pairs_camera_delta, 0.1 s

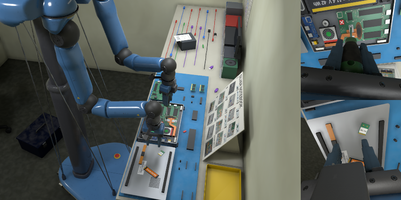R 16 205 1485, 1 74 67, 98 13 -16, 44. L 89 3 1617, 1 74 67, 50 -59 64, 33. Base. Camera 1259, -1 -74 -67

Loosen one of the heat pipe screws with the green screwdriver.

R: position x=+0 y=+0 z=+0 | L: position x=-1 y=+0 z=-1 rotation rx=+0.3 ry=+21.9 rz=+19.8 grip=-9 | base forward=+0 left=+0 turn_left=+0.0
